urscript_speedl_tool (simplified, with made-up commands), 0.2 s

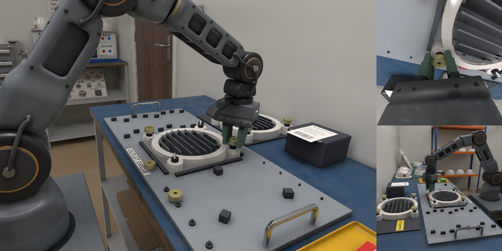R 127 268 620, -1 100 0, -85 -1 53, 27. Base. Camera 1129, 1 35 94, 100 -3 0

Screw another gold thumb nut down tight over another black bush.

speedl(in_tool([-0.005, -0.001, 0.000, -0.03, 0.01, 1.11]), a=5)
rq_move(141)
set_base([0.000, 0.000, 0.00])
